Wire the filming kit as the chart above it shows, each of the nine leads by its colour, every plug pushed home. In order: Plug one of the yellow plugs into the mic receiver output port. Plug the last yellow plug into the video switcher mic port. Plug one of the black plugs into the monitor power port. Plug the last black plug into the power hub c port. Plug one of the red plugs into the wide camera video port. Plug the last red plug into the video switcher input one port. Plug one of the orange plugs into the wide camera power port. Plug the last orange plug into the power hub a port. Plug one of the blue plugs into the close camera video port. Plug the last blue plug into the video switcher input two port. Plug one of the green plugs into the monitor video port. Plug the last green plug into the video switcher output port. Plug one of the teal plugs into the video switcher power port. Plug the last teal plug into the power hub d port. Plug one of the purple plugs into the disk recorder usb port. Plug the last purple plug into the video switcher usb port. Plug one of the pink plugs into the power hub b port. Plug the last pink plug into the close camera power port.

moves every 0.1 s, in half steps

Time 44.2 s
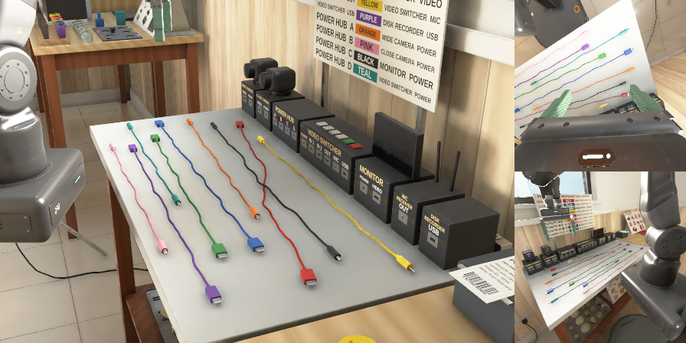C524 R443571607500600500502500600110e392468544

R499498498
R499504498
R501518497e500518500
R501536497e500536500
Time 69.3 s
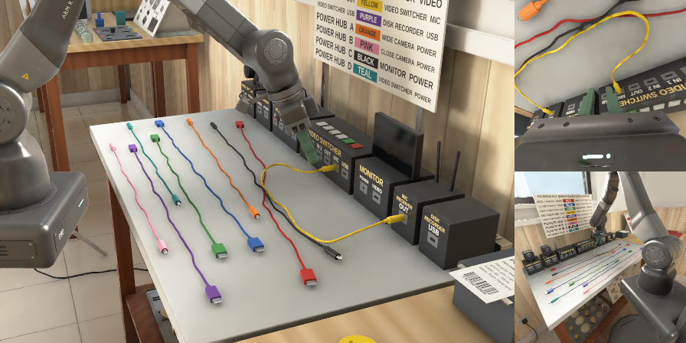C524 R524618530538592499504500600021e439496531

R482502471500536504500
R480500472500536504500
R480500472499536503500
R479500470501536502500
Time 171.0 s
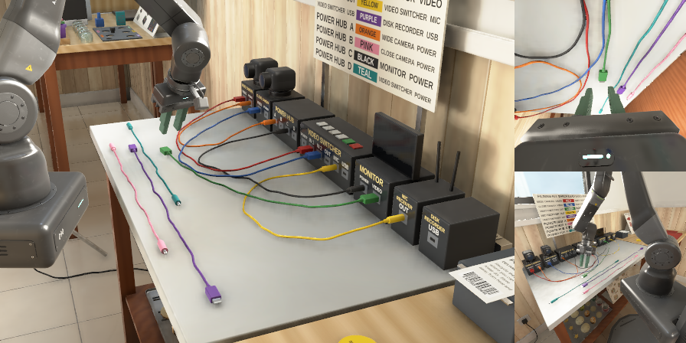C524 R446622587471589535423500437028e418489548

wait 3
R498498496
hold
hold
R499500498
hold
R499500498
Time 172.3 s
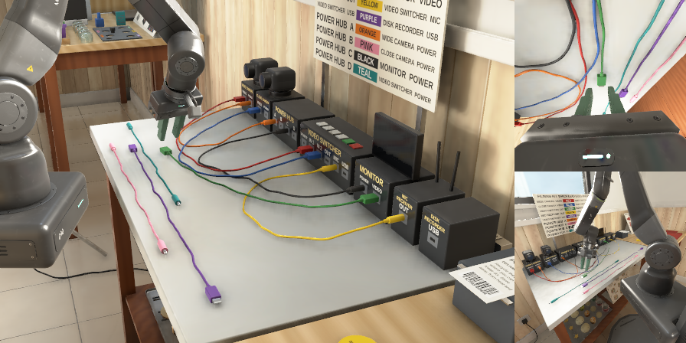C524 R444627588474589538417500444028e420490549

R489542501499518498500
R494536501499512498500
R496526500
R496518500
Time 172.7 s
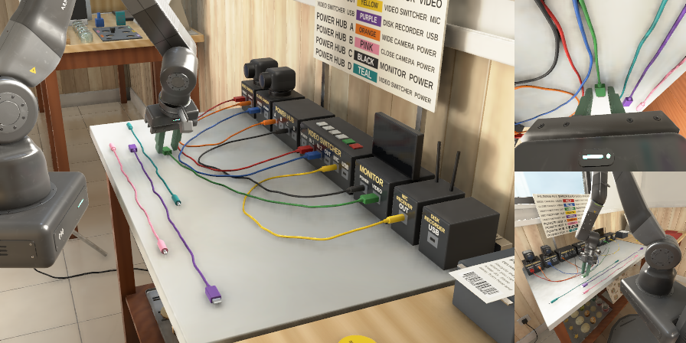C524 R443635588478589539413500450028e424494554

R497510499
hold
hold
R499498498500500500472
hold
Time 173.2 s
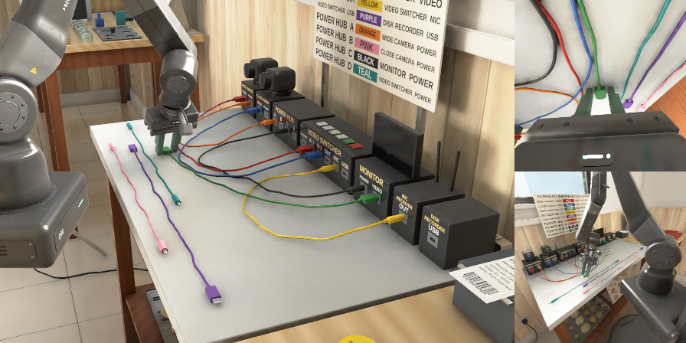C524 R443636588478589539413500450027e425495554

hold
hold
R499496498
R504484495502504499500
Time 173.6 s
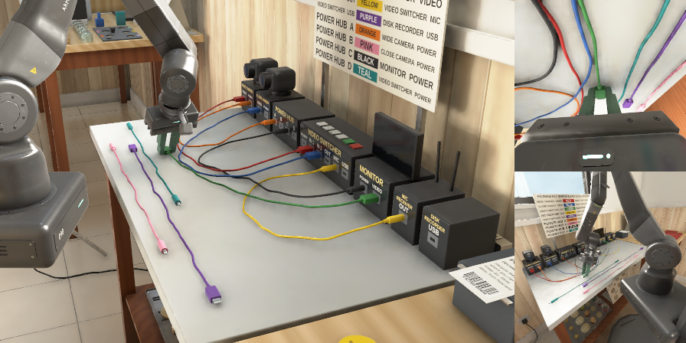C524 R443635588478589539413500451019e425495554

R511468492502510499500
R524448485500518500500
R537436480501528502500
R547448474500534500500
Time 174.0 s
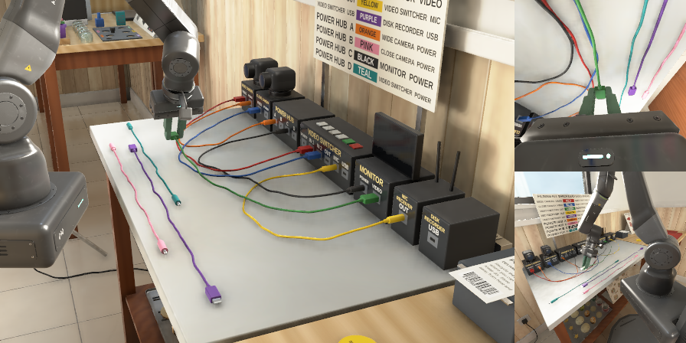C524 R449624585485589543406500466019e419489546

R555472468500534500500
R560488465500536500500
R562496464500536500500
R560498465500536500500
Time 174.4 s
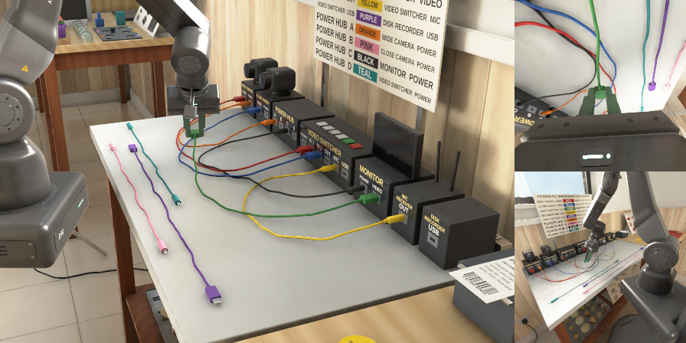C524 R463621577496589546400500493019e419487540

R560498465500536500500
R562498464499536498500
R562498464499536498500
R562496464499538498500
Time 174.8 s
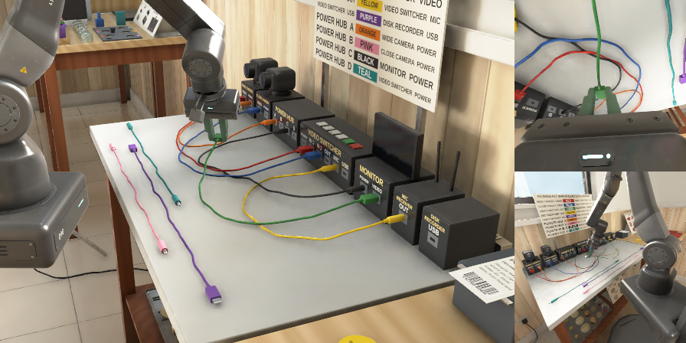C524 R477621570509589545402500521019e423488536

R562496464500538500500
R560496465500536500500
R560496463499536498500
R561498462499536498500
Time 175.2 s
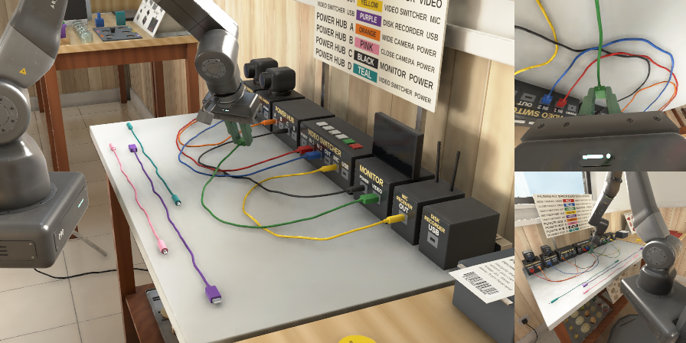C524 R491620562521589540412500547019e427489534

R560498463500536500500
R560496463500536500500
R561496462499536498500
R561498462499536498500
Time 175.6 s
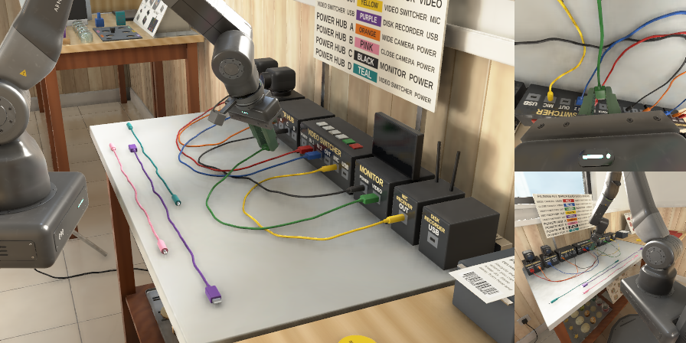C524 R505620554531589533428500569019e431492532

R560498465499538498500
R560500467500538500500
R559504470500536500500
R554516482499532498500
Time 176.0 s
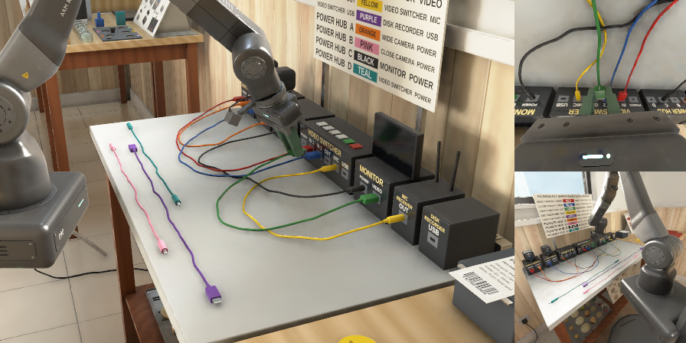C524 R519621547539589523450499587019e437495532

R547526495499528498500
R533526502499522498500
R521520505499516498500
R509510504
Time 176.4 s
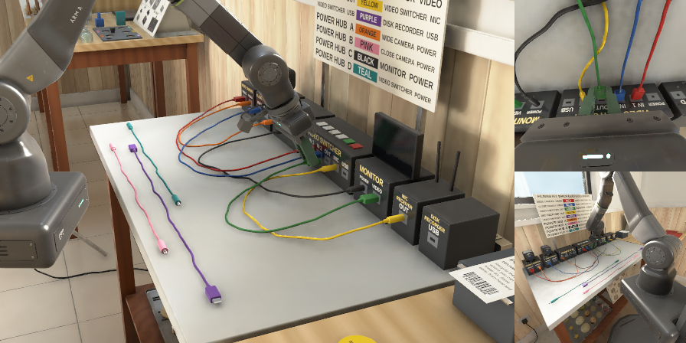C524 R526627548542589516463500593019e443501536

hold
hold
hold
R503498501
R509498504
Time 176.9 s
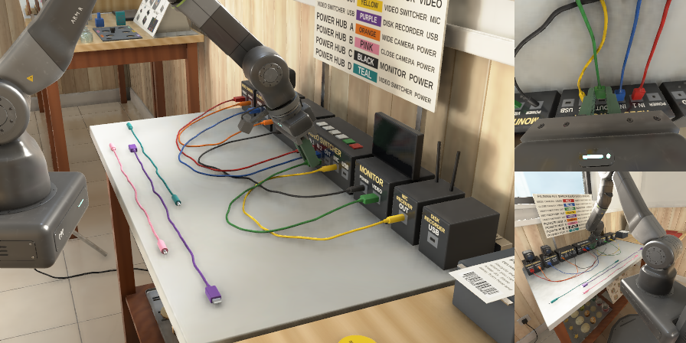C524 R526627548542589516463500593019e444501537

R512498505
R514498504
R514498504
R515496506502500499500
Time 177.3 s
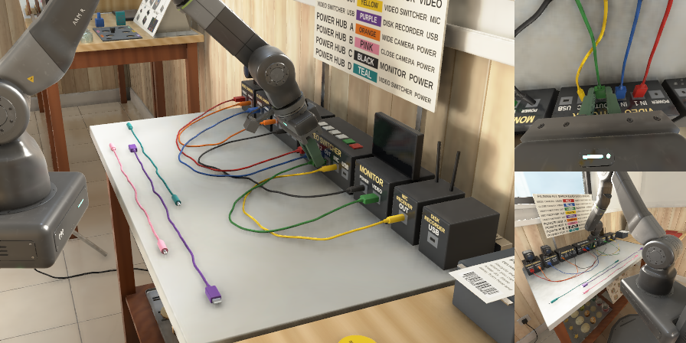C524 R529627549542590516463500593019e445503537

R517498507
R519498506
hold
hold
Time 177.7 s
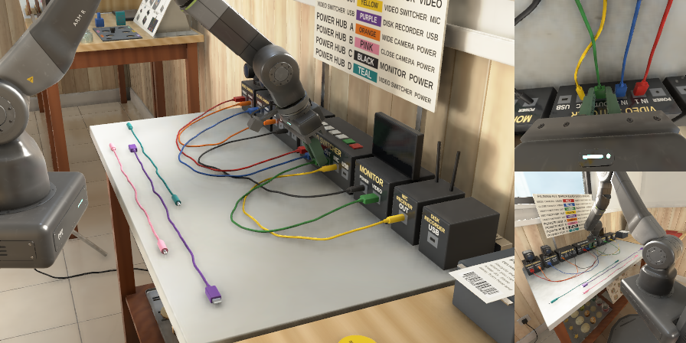C524 R530627549541590517463500593019e446503537

R503496501
R496496497
R495496498
hold
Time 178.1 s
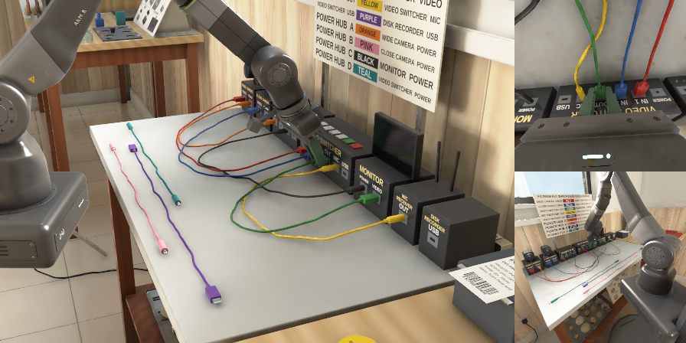C524 R530627549542589517463500593019e446503537

hold
R495496498500500500510
R496496497500500500508
hold
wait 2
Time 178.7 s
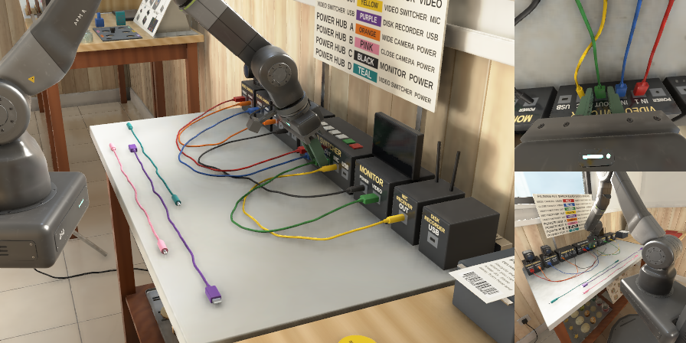C524 R530627549542589517463500593027e446503537

hold
R495492498
R489480497
R475466491500504500500
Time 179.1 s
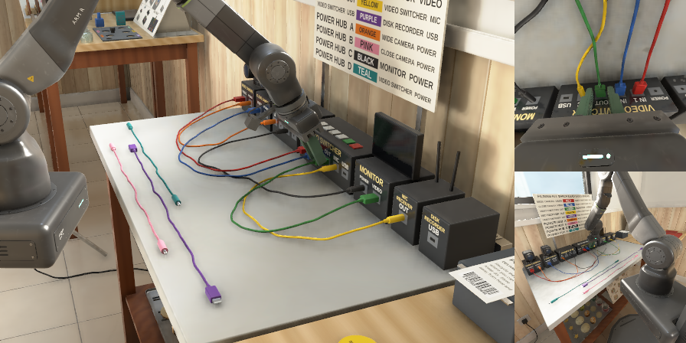C524 R529625549542589517464500593027e444501537

R460456485499510503500
R449464482498520505500
R442482482498528505500
R438496482499534507500
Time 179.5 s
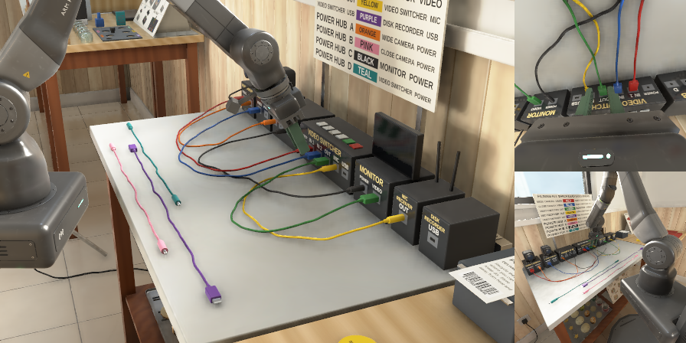C524 R518618545542590510477500597027e434494535

R437500480499536507500
R438500479499534507500
R437500480500534504500
R437500480500536504500
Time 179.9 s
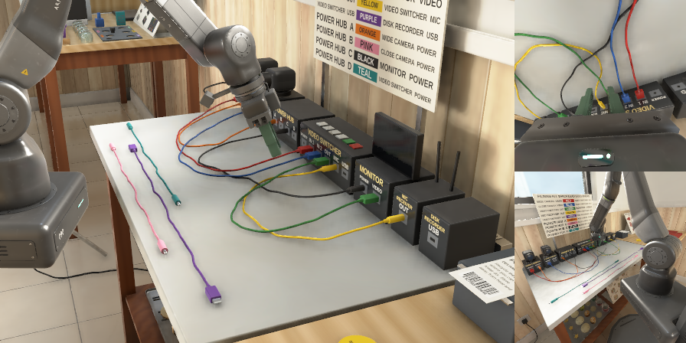C524 R505618541538592499503500600027e428490535

R435502481500536504500
R434500479502536504500
R436500478501536502500
R436500478501536502500
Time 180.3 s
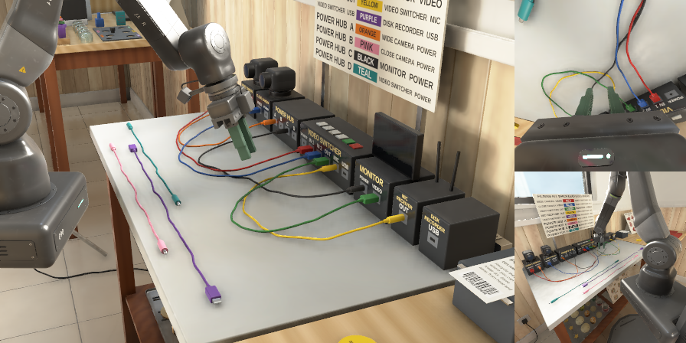C524 R491618536534593489531500595027e421487535

R435502481500536500500
R435500481499536498500
R434500479498536496500
R435500481497536495500
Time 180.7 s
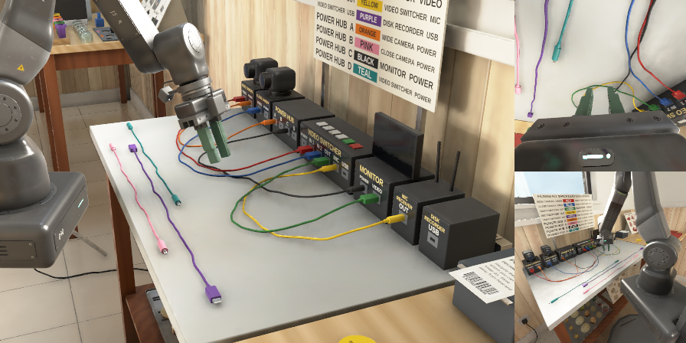C524 R477619532531593480555500583027e415485534

R435502481495536496500
R438502482495536496500
R439502481495534496500
R445506482495534496500
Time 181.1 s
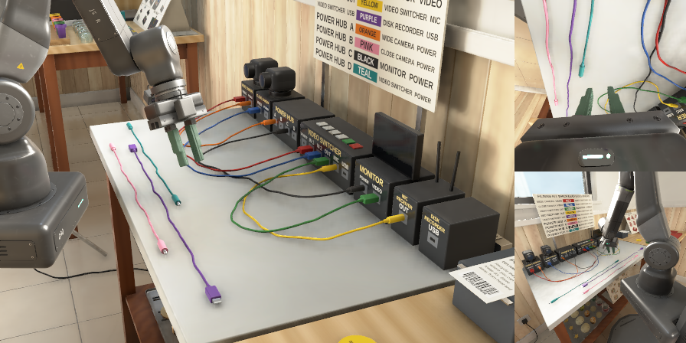C524 R463619528528591468575500566027e411483535

R454514486496536497500
R467522490497536499500
R480530493497534499500
R489528497498528501500
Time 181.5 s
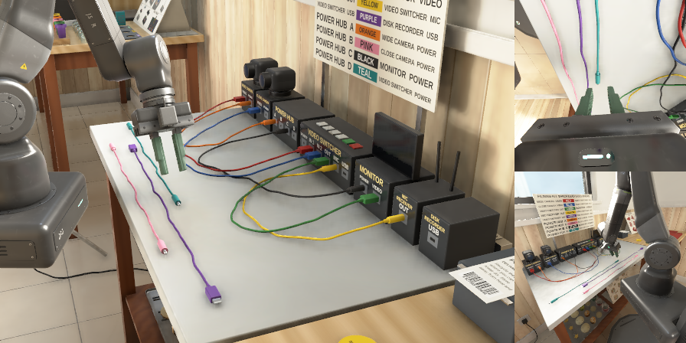C524 R455624526520589459590500543027e414486541

R495522498500518500500
R497512499500510500500
hold
R499500498
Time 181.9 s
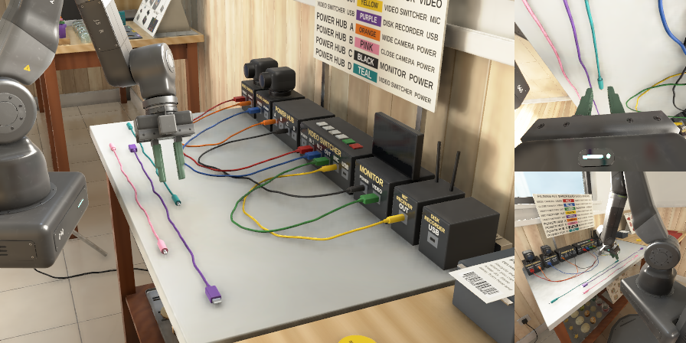C524 R455627526516589457594500534027e418488544

hold
hold
R503510494
R507520487500498500500
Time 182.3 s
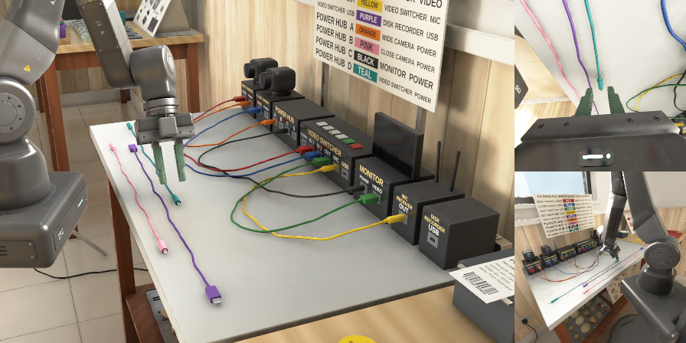C524 R455628525516589457594500535027e419489544

R508528482
R507532483502498499500
R504528491
R500522496500498500500
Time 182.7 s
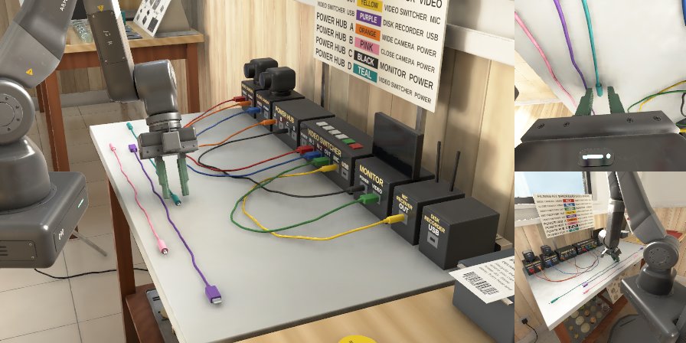C524 R457635522516589458593500536027e429493544

R499512498
hold
hold
hold
R499498498500500500473
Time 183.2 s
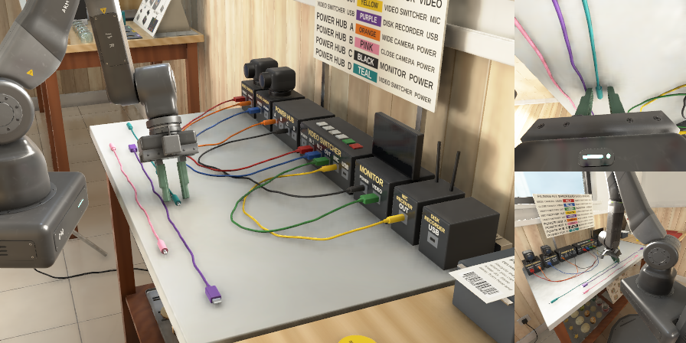C524 R457636522516589458593500537027e431494545

hold
hold
hold
hold
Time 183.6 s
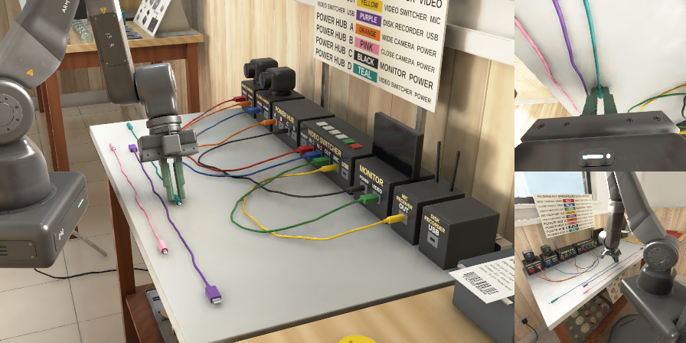C524 R457636522516589458593500537010e430494545

hold
R501492502500498500500
R505478504500494500500
R513458511502486499500
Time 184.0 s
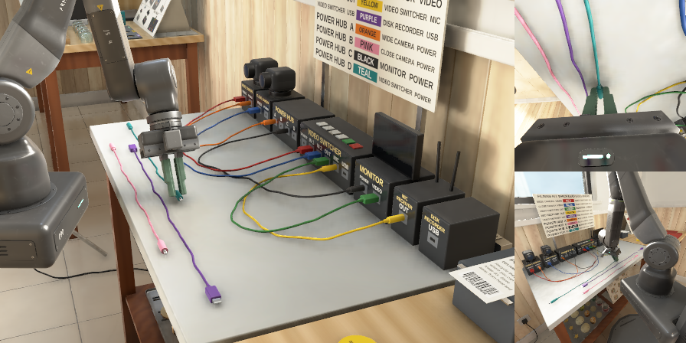C524 R458632523518589459592500540010e428493544

R522438520502478499500
R531440528503470501500
R541462537505466504500
R547484540505466504500
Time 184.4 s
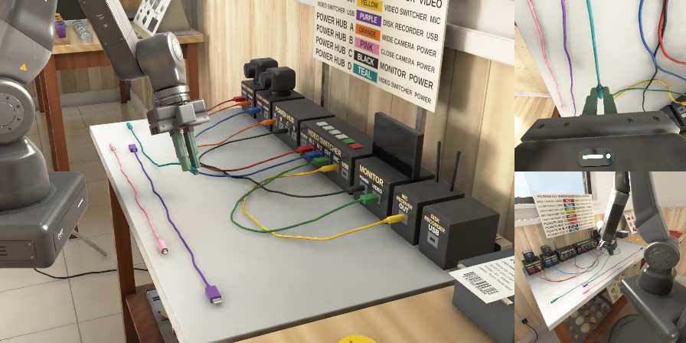C524 R465622530525591466580500560010e416486539

R548494542506464503500
R548498542506464503500
R547498540505464504500
R546498543503462505500
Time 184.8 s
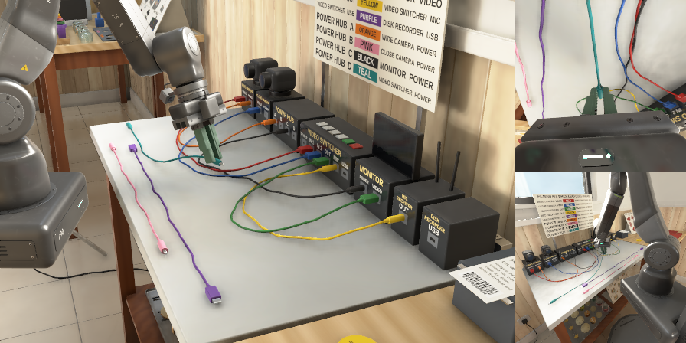C524 R476622539530593477560500580010e418487540

R546496543504464503500
R547496545503464501500
R546498543501462502500
R547498545500462500500
